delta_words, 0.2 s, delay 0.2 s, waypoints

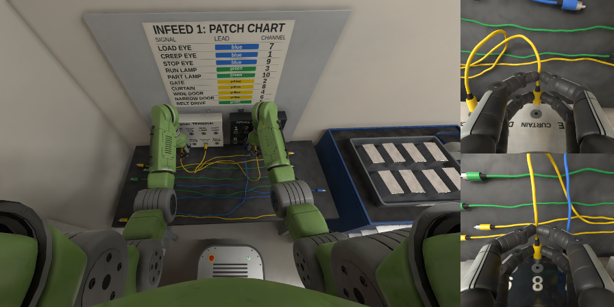R 123 702 460, 0 100 0, -100 0 -4, 0, tips 19 -7 144, 18 5 143, -18 11 144, -18 -12 144. L -231 702 447, 0 100 0, -100 0 -5, 0, tips 19 9 144, 18 -4 144, -18 -11 144, -18 12 145. Base. Head 0 57. Camera 788, 0 84 54, 100 0 0

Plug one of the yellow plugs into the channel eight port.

R down 1 away 11 tipaway 0t500523486i500467476m500464476r500537476 L down 1 away 10 tipaway 0t500476485i500533475m500537476r500462475 B500500500
